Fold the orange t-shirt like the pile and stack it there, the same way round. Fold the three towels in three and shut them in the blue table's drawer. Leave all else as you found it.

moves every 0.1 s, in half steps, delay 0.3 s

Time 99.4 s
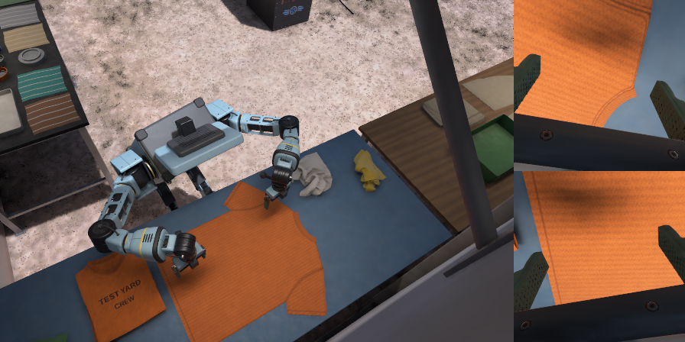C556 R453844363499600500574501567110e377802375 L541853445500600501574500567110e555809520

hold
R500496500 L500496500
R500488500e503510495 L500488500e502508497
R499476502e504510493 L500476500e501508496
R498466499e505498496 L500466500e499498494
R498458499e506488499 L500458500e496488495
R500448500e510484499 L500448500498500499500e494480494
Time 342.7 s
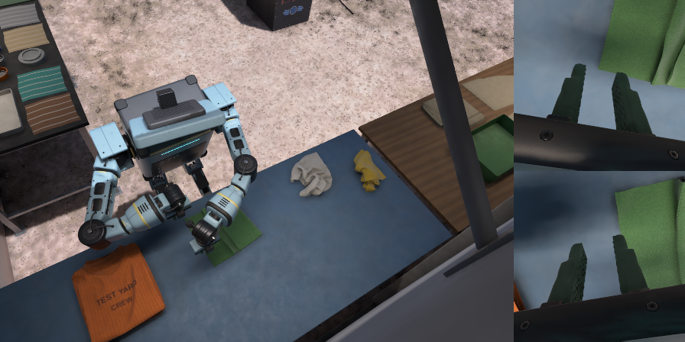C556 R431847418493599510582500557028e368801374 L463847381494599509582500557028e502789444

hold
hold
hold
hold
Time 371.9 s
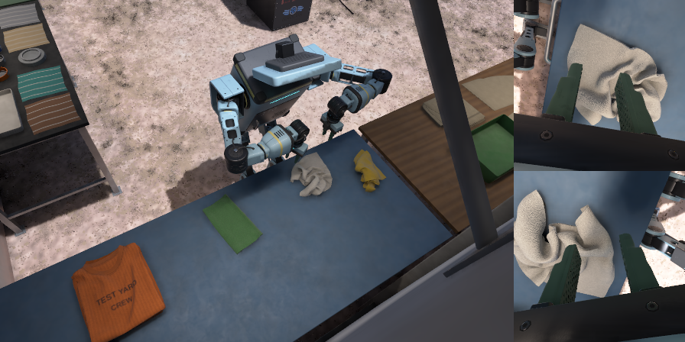C556 R560839495500600500415500552040e494784454 L607839532501600500556500417034e668783580

R514574504498478499500e513532506 L478574515500504500500e492540487
R509554501501484498500 L486554510500504500500
R504528501 L492528504
R500510500500498500500
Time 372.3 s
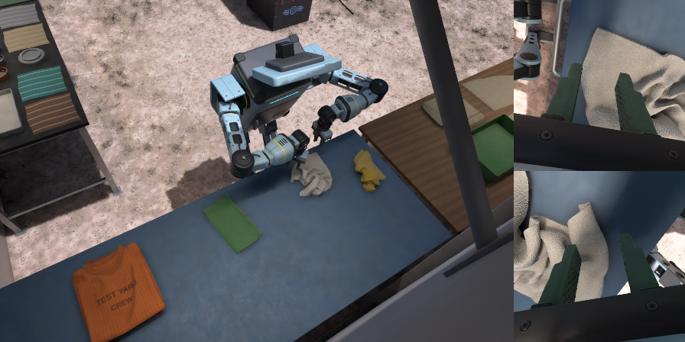C556 R564858498500600500405500532040e499795455 L599858536500600500552500414034e666795576

hold
hold
R500510500499500497488 L501508498500502500492
R501520498498498496500 L502520497500506500500
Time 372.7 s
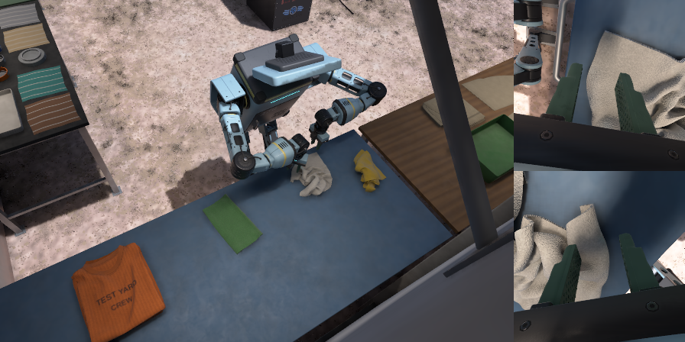C556 R565863498500600500404500527040e500798456 L598863537500600500551500414034e665799575

R502534497499494494500 L503534495500510500500
R505540496498492492500 L503542495500512500500
R503546495497492491500 L503544495500512500500
R503544495497494491500 L502544494500512500500
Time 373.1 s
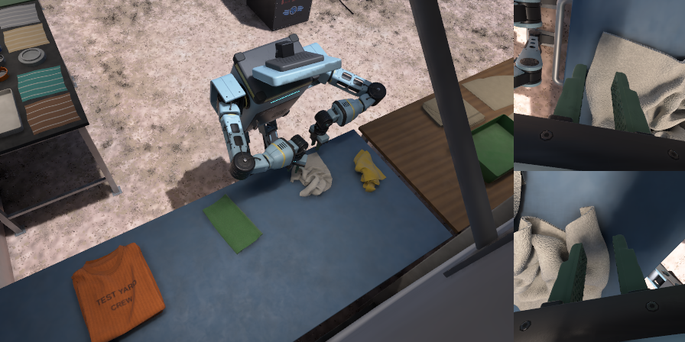C556 R565866498502600500403502525028e500799456 L598866537500600500548500412026e665800575

R504536498498494492500 L502536494500510500500
R503526499499496494500 L502526497500506500500
R501512498499498497500
L500504500
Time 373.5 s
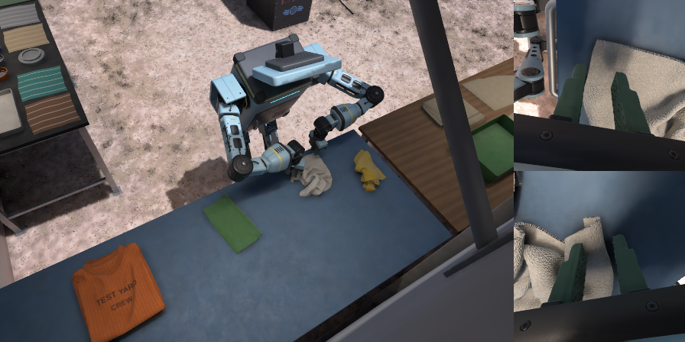C556 R566876497509600498402509519028e497806457 L599876535500600500539500408026e664805575

hold
R500500500
R500502500 L500502500
R500512500 L500514500
R500522500 L500526500
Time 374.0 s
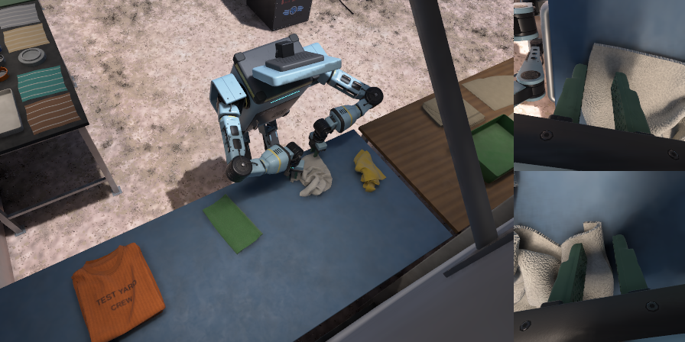C556 R566878497510599498402511518028e497807457 L599878535500600500538500408026e664806575

R500518500 L500520500
hold
hold
R500504500500500500497 L500504500500500500497
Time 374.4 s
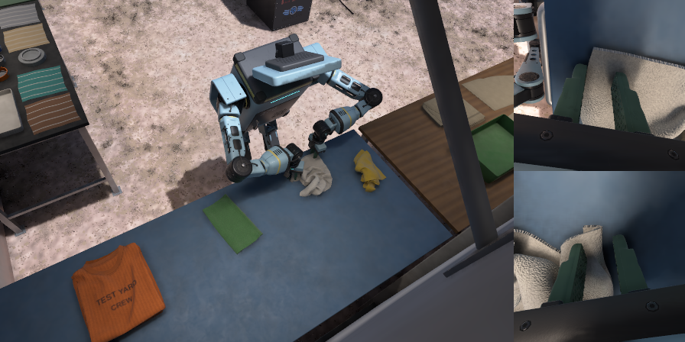C556 R567881497511599498402511518028e497808457 L599881535500600500538500408026e663808575

L501504498
R500504500501500503497 L501504498502500501497
hold
R500504500499500502497 L500504500500500500497
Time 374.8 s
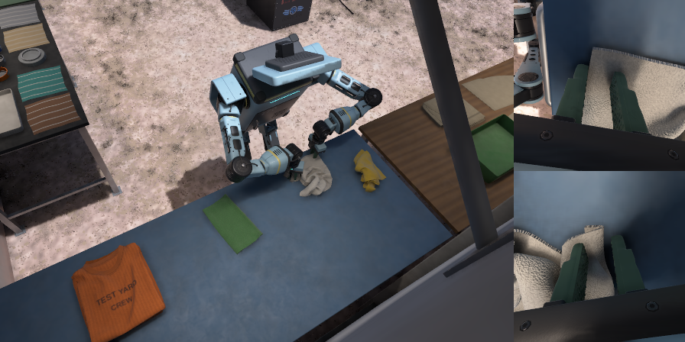C556 R567881497511599498402512518025e497809458 L599881535500600500538499408023e663808575

hold
R497504501502500501497 L500504500500500500497
R497504501502500501500
R498504499499500502497 L500504500500500500497
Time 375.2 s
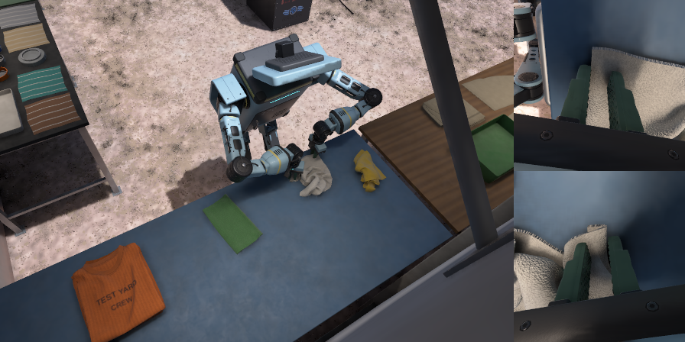C556 R567881497511599498402511518019e497809458 L599881535500600500538500408018e663808575

R498504499499500502500
R497506501502500501497 L501504503502500501497
hold
L500504500500500500497
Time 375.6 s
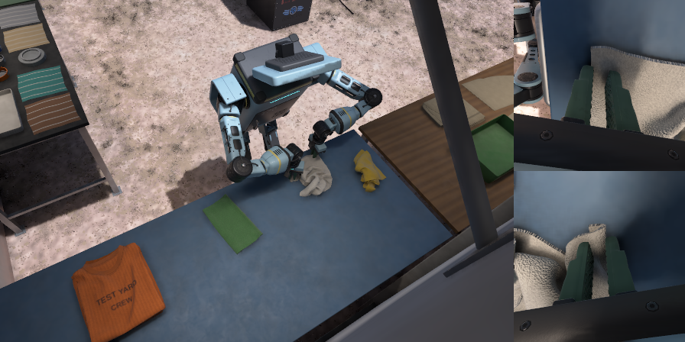C556 R567880497511599498402511518014e497808458 L599881535500600499538499408014e663808575

hold
L500504500500500500497
R498506499499500502497
hold
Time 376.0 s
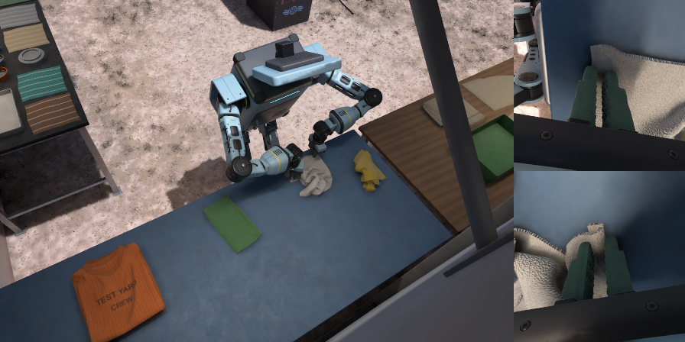C556 R567880497511599498402511518012e497809458 L599881535500600499538499407007e663808575

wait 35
R500506500
R501506498 L501504498
hold
R501506498 L502504497
R503506499
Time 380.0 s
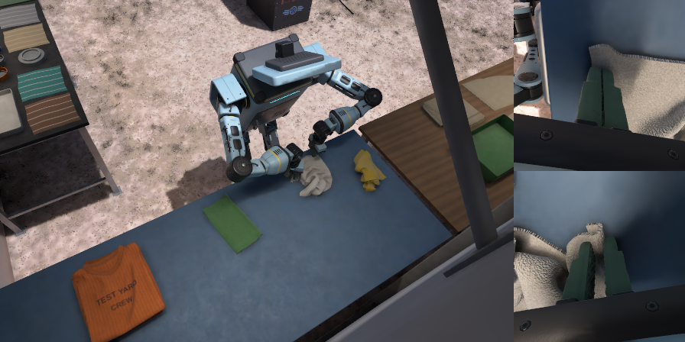C556 R567880497511599498402511518011e497808458 L599881535500600499538499407000e663808575

R504506498 L502504497
L502504497
L502504497
R503506499 L502504497
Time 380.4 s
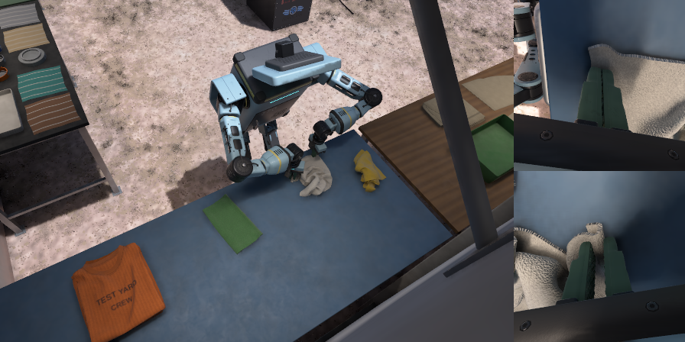C556 R568880497511599498402511518011e497808458 L599881535500600500538500407000e663808575

L502504497
hold
hold
R500506500502500501495
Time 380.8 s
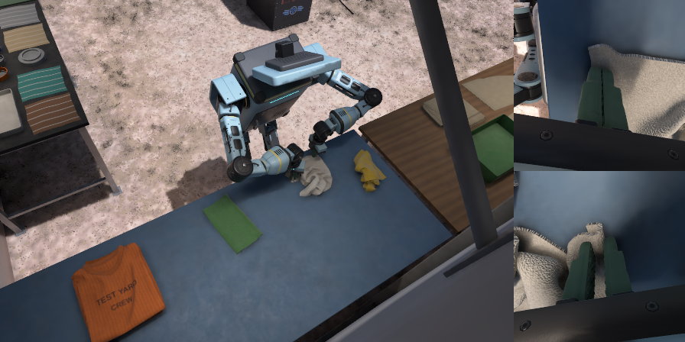C556 R568880496511599498402511518011e498808458 L599881534500600500538500407000e663808575

R500506500502500501495
hold
hold
hold
hold
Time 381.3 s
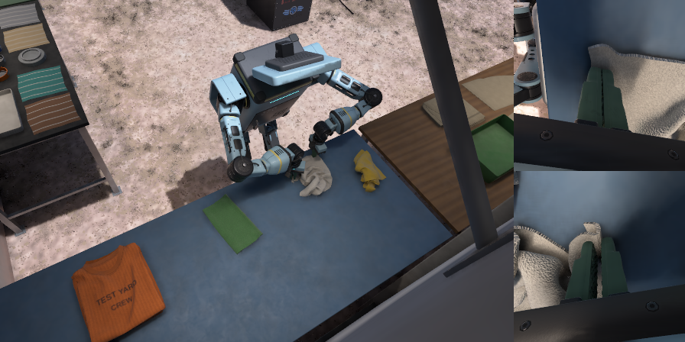C556 R568880497511599498402511518006e498808458 L599881534500600500538500407000e663808575

L501490498e502488494
Re503498499 L501478498
L500482500
L500492500
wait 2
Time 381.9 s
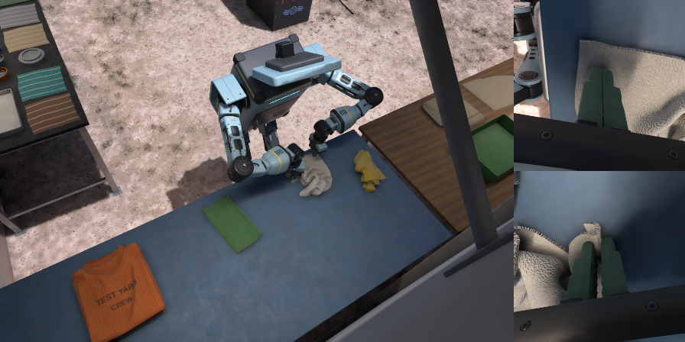C556 R568880497511599498402511518006e498808458 L600878534500600499538499407000e664806574

L501494498500500500532
L500488500
L500490500
hold
hold
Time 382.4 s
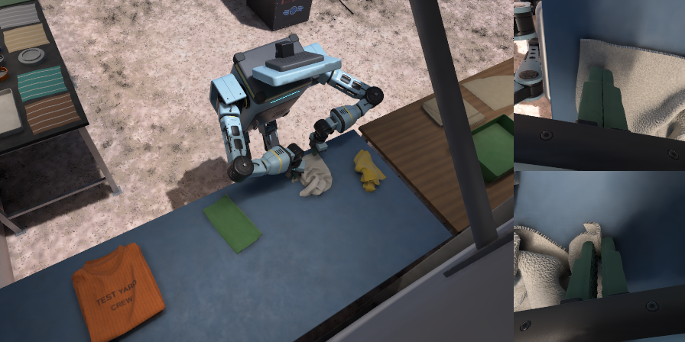C556 R568880497511599498402511518006e498808458 L600877534500600499538499408007e664805574

hold
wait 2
L501510498502490501500
L501518498502482501500
L500514500500486500500
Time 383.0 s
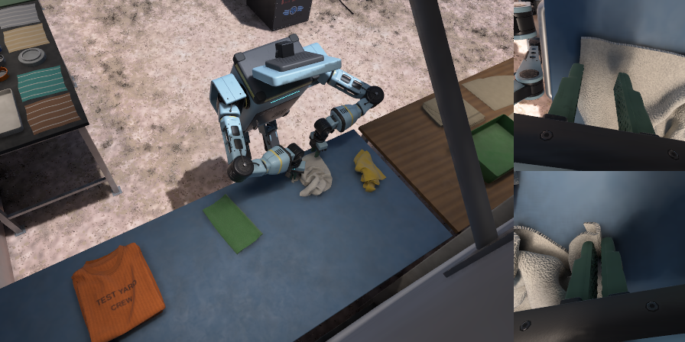C556 R568880497511599498402511518006e498808458 L599876534500600499538499408032e664804574

hold
L500502500
hold
hold
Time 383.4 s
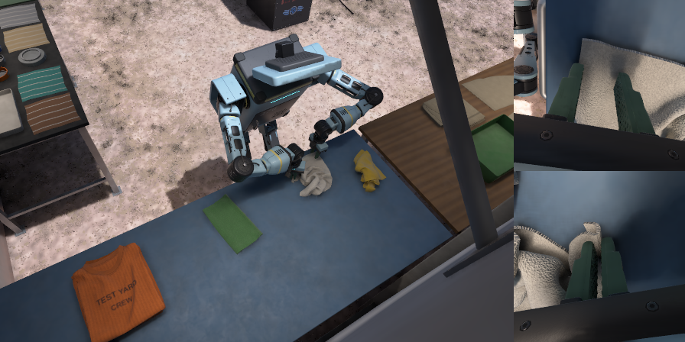C556 R568880497511599498402511518006e498808458 L600878534500600500546500411032e664806574

hold
L500512500
L500520500
L500516500
hold
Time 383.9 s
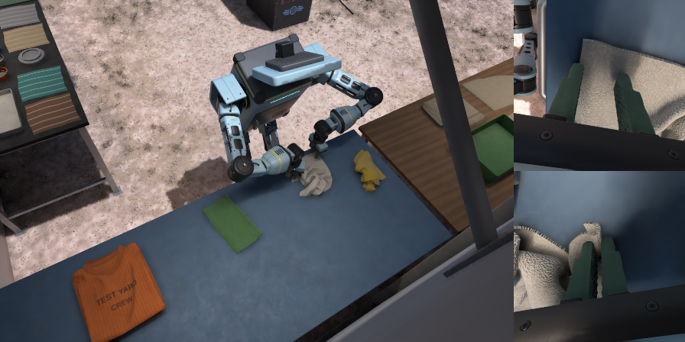C556 R568880497511599498402511518006e498808458 L600879534500600500546500411032e663806574

hold
L502502497500500500497
L502502497500500500496
L502504497
L502504497500500500497
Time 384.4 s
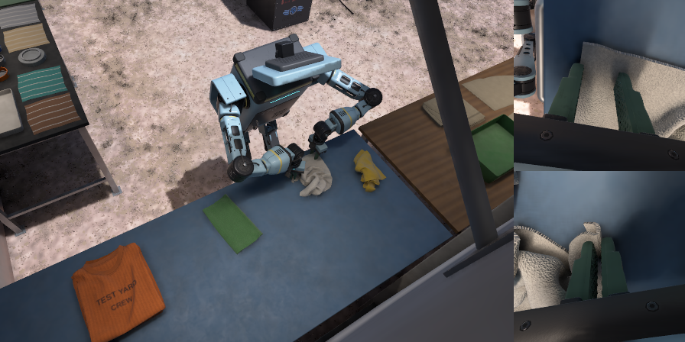C556 R568880497511599498402511518006e498808458 L599881534500600500546500411032e663808574

L503502495
L502502497500500500497
L501502496
L501502496500500500497
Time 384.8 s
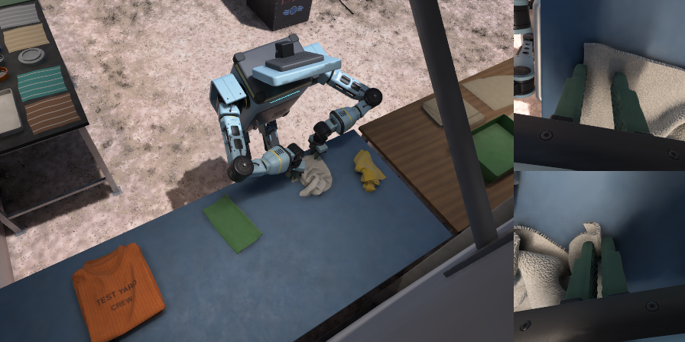C556 R568880497511599498402511518006e498808458 L600881534500600500546500411025e663808574

L503502495
L502502497500500500497
L502504497
L502504497500500500497
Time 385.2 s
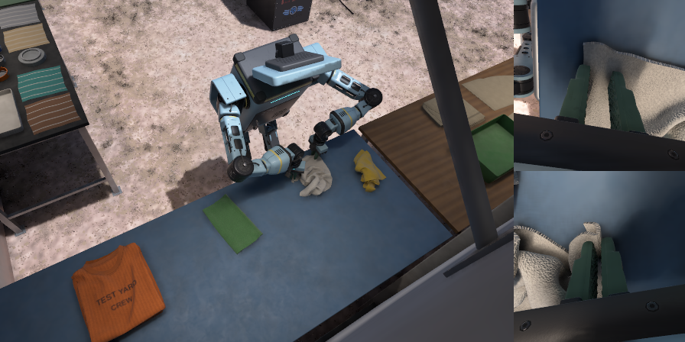C556 R568880497511599498402511518006e498808458 L600881533500600500546500411020e663808574

L502502497
L501502498500500500497
hold
L501504498502500501497
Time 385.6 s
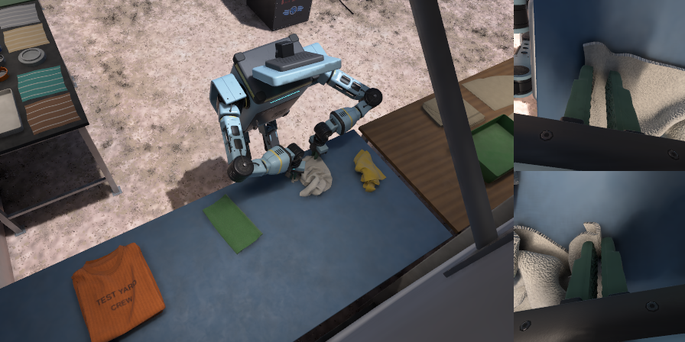C556 R568880497511599498402511518006e498808458 L600881533500600500546500411014e663808574

hold
L501502498500500500497
hold
hold
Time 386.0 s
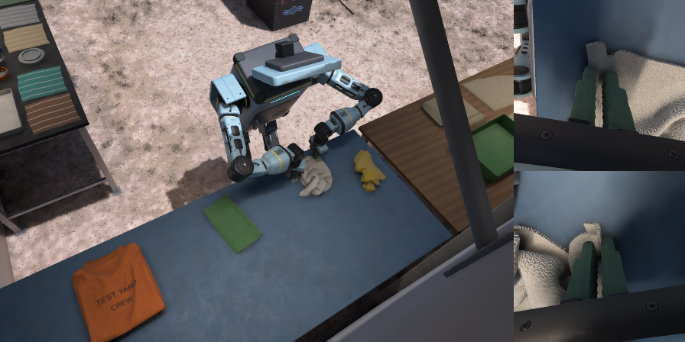C556 R568880497511599498402511518006e498808458 L600881532500600500546500411008e663808574

hold
hold
R497496498501508503500 L503492499
R494482498503516507500 L501476498500498500500
R492464497503522509490 L502458494500496500500
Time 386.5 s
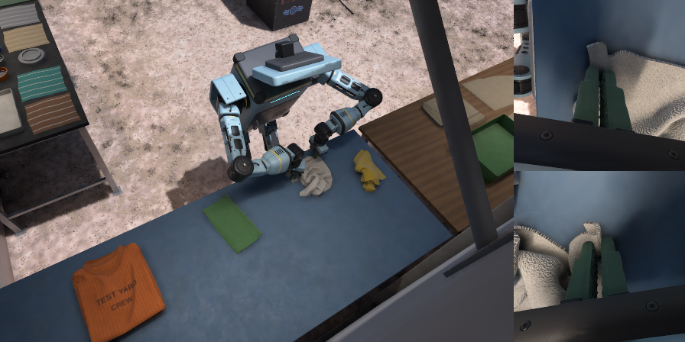C556 R568880497511599498402511518006e498808458 L600881532500600500546500411004e663808574

R491446496502528511500 L503444492500496500500
R489436495503532509500 L506436487498496499500
R491434492501532506500 L507434483497496498500e504458491
R491432485497532501500 L508430474493496496500
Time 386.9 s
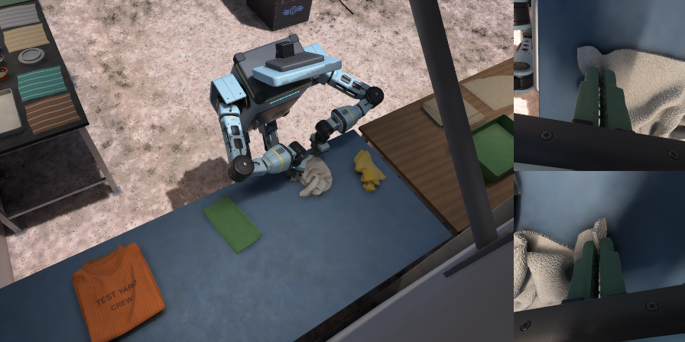C556 R567874496506600499405506530004e499806457 L601875531500600500548500412004e664805574

R493426478493532493500e482454491 L511426464492496495500
R494424472489530491500 L513424458490496493500
R495424468491530492500 L515424452490498493500
R496426466491528492500 L516426451490498493500
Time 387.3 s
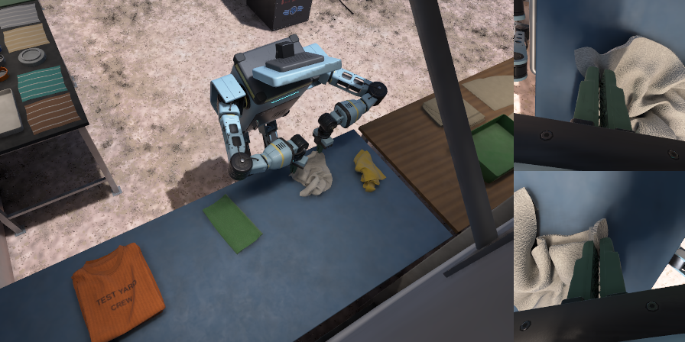C556 R565860493503600497415505552004e498799456 L602859527502600496550495414004e665797572

R497424465491528492500 L517426449490496493500
R499424466491528492500 L516426451488496492500
R501422465491526489500 L516424453488498492500e490454486
R504422464486518488500 L515422455484498492500e491454492
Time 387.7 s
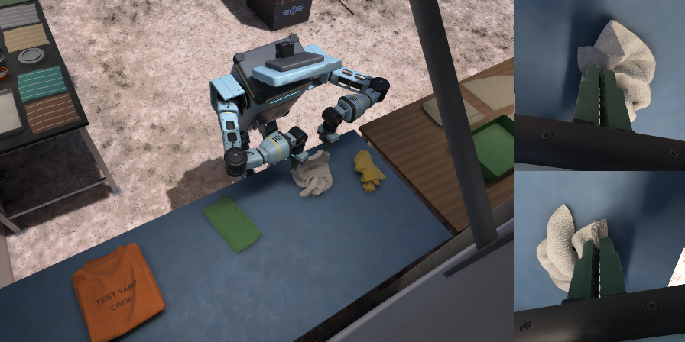C556 R564843486509599488429514568004e493789454 L606843516508599488552486415004e664787570

R507420464484508487500 L517418456481498490500e492454497
R511418462483504486500 L516418458482500488500
R513418458482504488500 L516418458482500488500
R514420457482504488500 L516420458482500488500
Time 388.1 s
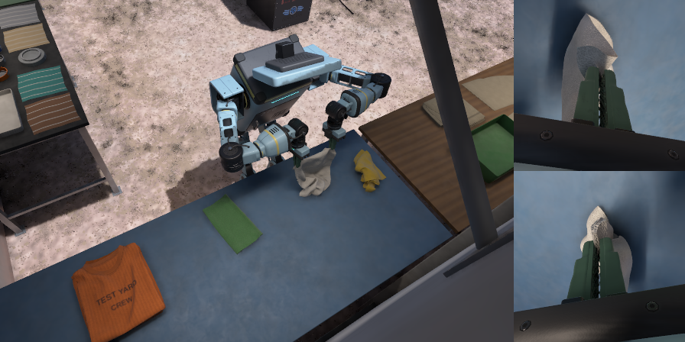C556 R565826479514597478442526577004e490781454 L610826506514597478552474419003e662778567

R517418456483504486500e488458507 L516418458481500490500
R517418456482504488500 L516418461482500488500
R517418456482504488500 L516418461482500488500e488460497
R518418454483504486500 L515418459481500490500e486460500
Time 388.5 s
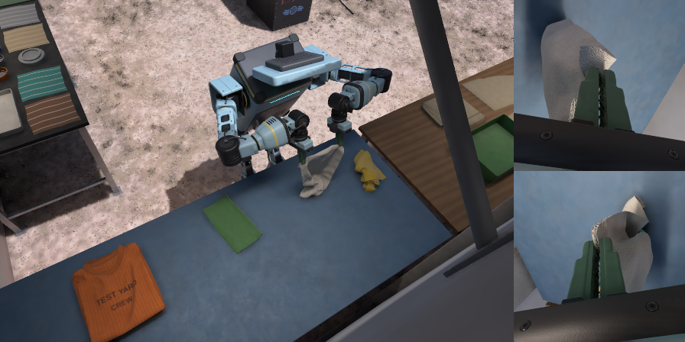C556 R568808470523591466447541574004e487772455 L613808497522591465549459423003e660769566

R519420453483504486500 L516420458481500490500e483464496
R519424453482504488500 L520422456483500489500e486472496
R521418454482502488500 L521418454483500489500e482466495
R521420454482502488500 L521420454483500489500
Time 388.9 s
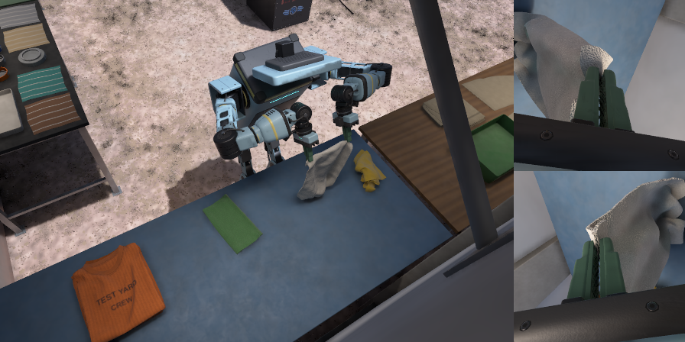C556 R572790460530584454454555570004e486763457 L617790488529583453545445430003e657760565

R520422451482500488500 L521422454483500489500
R521422449483500489500 L522422452483500489500
R520426451483500489500 L525428452482500491500
R518440462487500491500 L519442460486500493500
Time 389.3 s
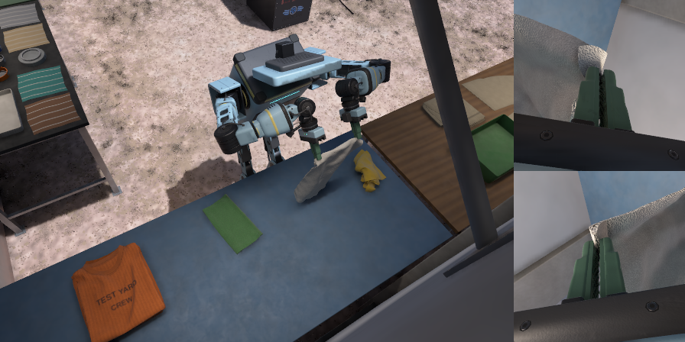C556 R577773450536574444460567563004e487757459 L621773478536575444540433437003e653754563

R514458471490500493500 L515458474490500493500
R508478484 L507476486
R501492496
hold
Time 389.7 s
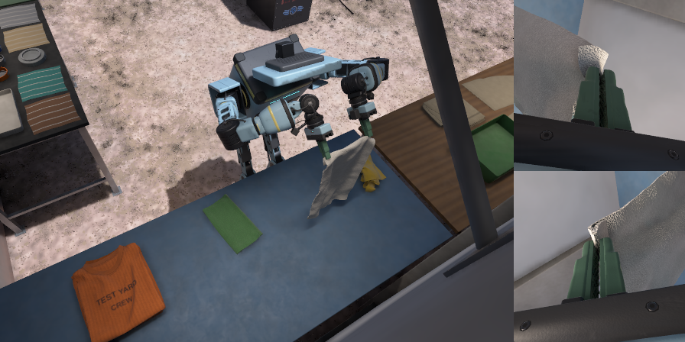C556 R581758440541566437465575556004e489753461 L626759469540566437535425444003e649750561

R500500500498500499500
hold
L500500500
hold
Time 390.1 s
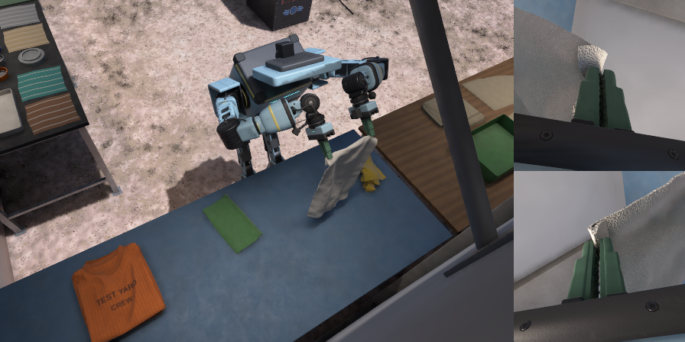C556 R581757439541565436466576555004e489753461 L627757467541565436534424445003e648749560

hold
hold
hold
hold
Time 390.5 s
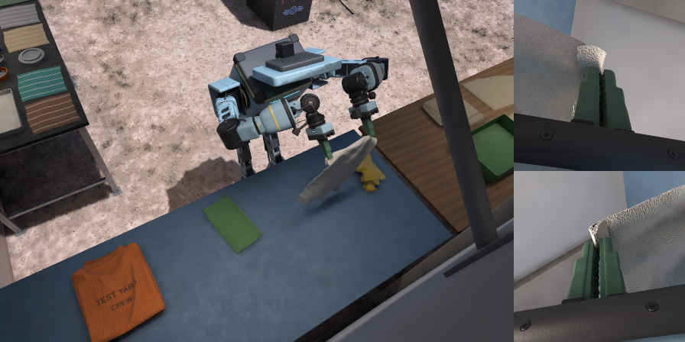C556 R582757439541564436466576554004e489753461 L627757467541565436534424445003e648749560

hold
hold
hold
hold
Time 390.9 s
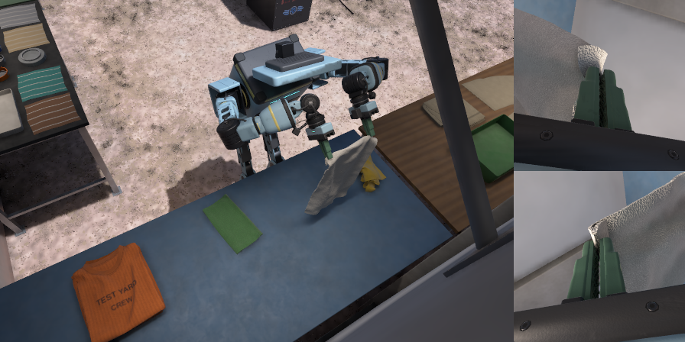C556 R582757439541564436466576555004e489753461 L627757467541565436534424445003e648749560

hold
hold
hold
hold
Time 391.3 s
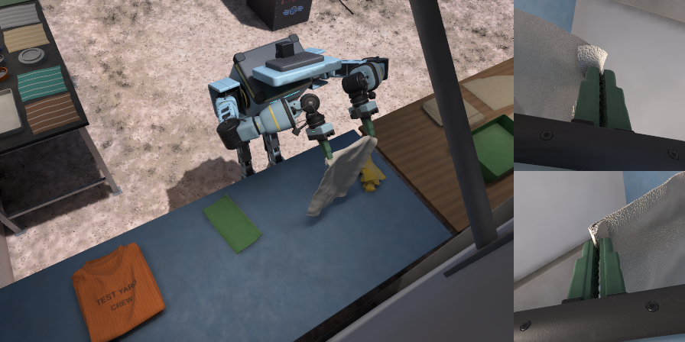C556 R582757439541564436466576555004e489753461 L627757467541565436534424445003e648749560

hold
hold
hold
hold
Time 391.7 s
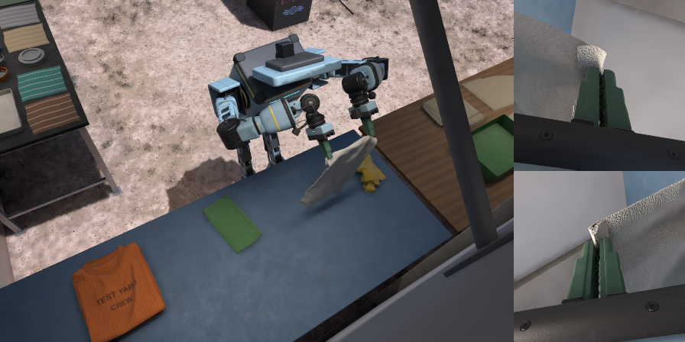C556 R582757439541564436466576555004e489753461 L627757467541565436534424445003e648749560

hold
hold
hold
hold
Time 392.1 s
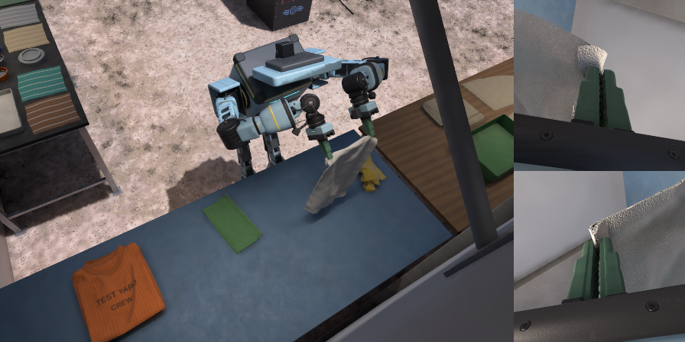C556 R582757439541564436466576555004e489753461 L627757467541565436534424445003e648749560

hold
hold
hold
hold
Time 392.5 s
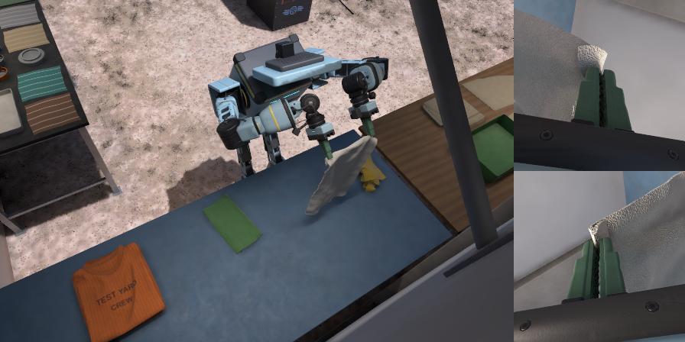C556 R582757439541564436466576555004e489753461 L627757467541565436534424445003e648749560

hold
hold
hold
hold
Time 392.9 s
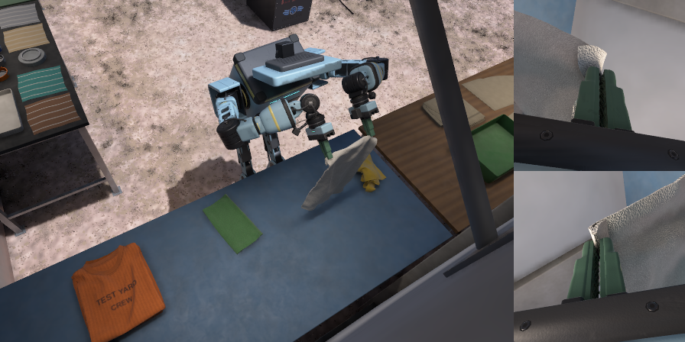C556 R582757439541564436466576555004e489753461 L627757467541565436534424445003e648749560

hold
hold
hold
hold
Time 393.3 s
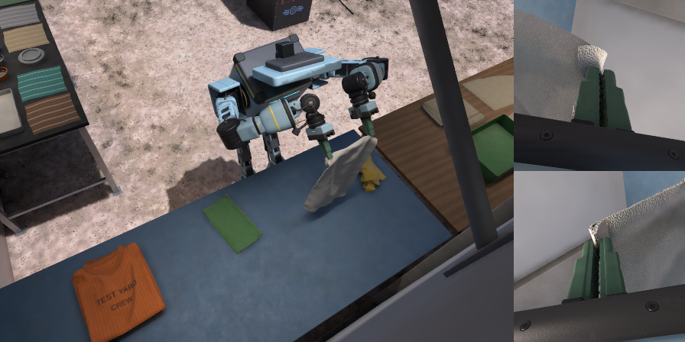C556 R582757439541564436466576555004e489753461 L627757467541565436534424445003e648749560

hold
R505502489 L508502488
R514506476e507502500 L515506477
R524516460e513506499 L524516460
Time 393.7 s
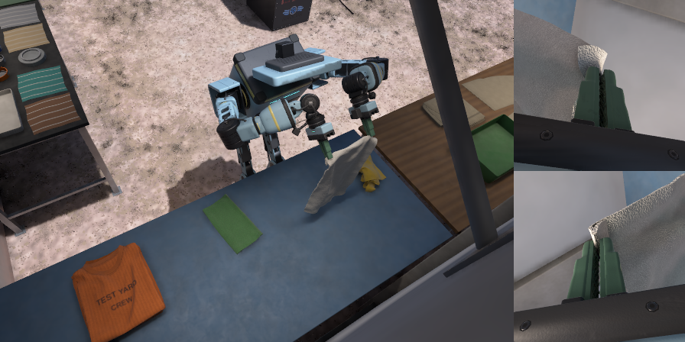C556 R582757439541564436466576555004e489753461 L627757467541565436534424445003e648749560

R529522452e518510498 L529520452
R530530450 L530528450
R528534454 L529534457
R523542462 L523544462e500520488
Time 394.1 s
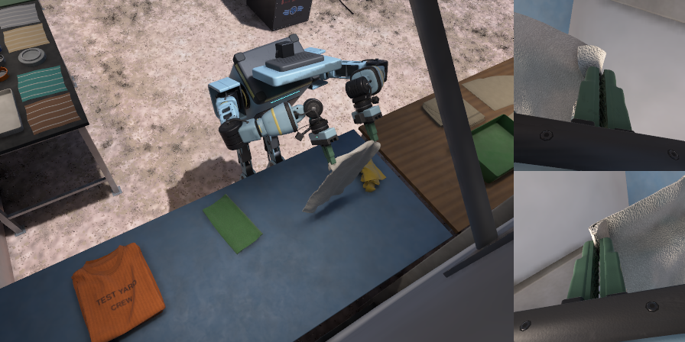C556 R585759433541565436465576555004e491753461 L630759461541565436535424445003e647750558

R518550469 L518550469
R513556477 L514556478
R509560487 L509560487
R500562500 L502560501
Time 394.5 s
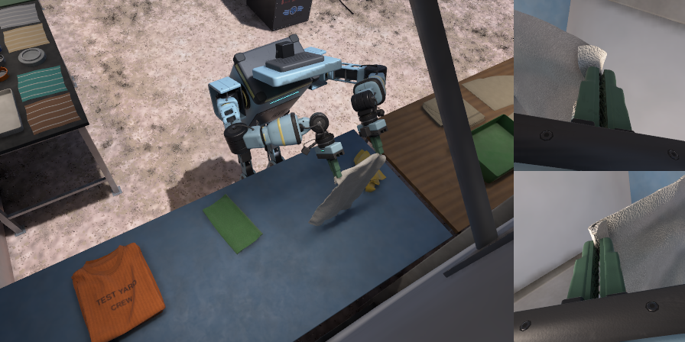C556 R591767424541565436465576555004e496758460 L636767452541565436535424445003e646754554

R492558512500502500500 L494558513502500501500
R482550527502502501500e478514493 L482552527
R477544538502500504500 L475544538503500502500
R471540543503500502500 L473540545503500502500
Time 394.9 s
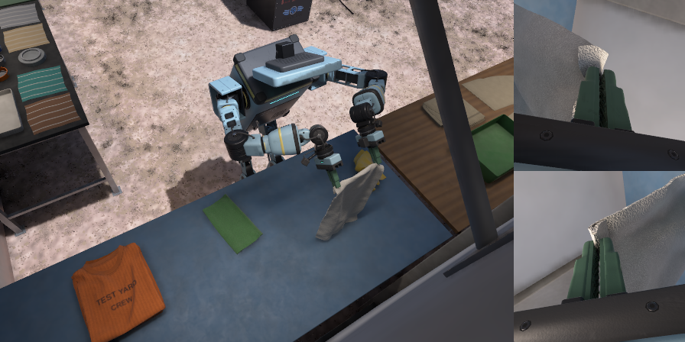C556 R592782422541564436466576555004e494766457 L637782451541565436535424445003e650762553

R473542545505500503500 L474540543505500503500e515506517
R475542541505500503500 L474544543505500503500
R475544541507500504500 L474544543505500503500
R474544543507500504500 L474544543507500504500
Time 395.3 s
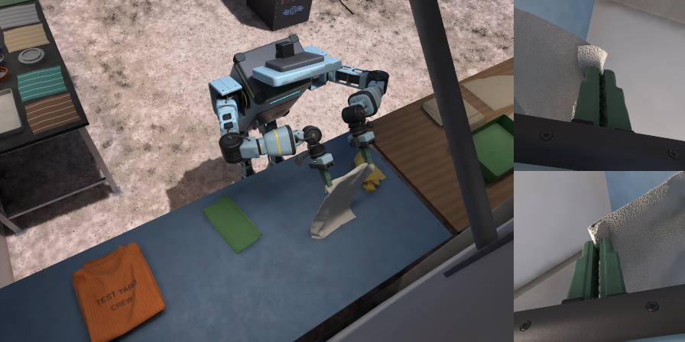C556 R587790430540566437465575556004e490768456 L632790459540567437536425444003e653765556

R473542545505500503500 L474542543507500504500
R471542543505500503500 L473542545507500504500
R473542542507500504500 L473542545508500503500
R474542543507500504500e487508498 L474542543508500503500
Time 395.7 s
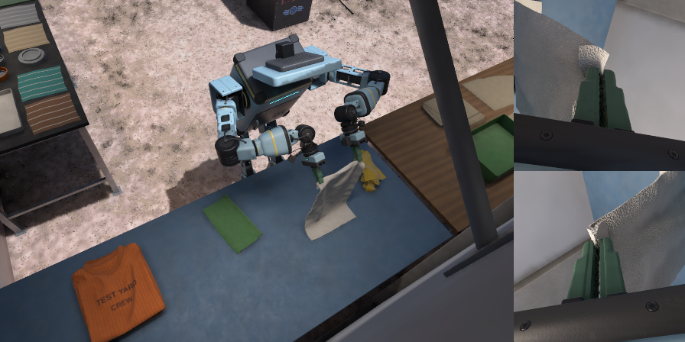C556 R581799439538570440463571559004e486772455 L626799468538570440538429441003e656768559

R474542543507500504500 L473542542507500504500
R474540543507500504500 L473542542507500504500e503510502
R473544545507500504500 L474544543507500504500e503512502
R473544545507500504500 L474542543507500504500e503512502
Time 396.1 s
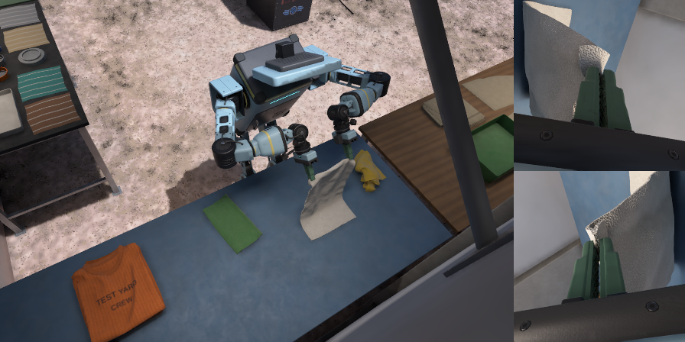C556 R575809449537573443461568562004e483775454 L620808477536574443539433438003e658771561

R474542543507500504500 L473542545507500504500
R474542543508500505500 L473542545507500504500
R475542541508500505500 L475542541507500504500
R480534535 L481534533506500502500
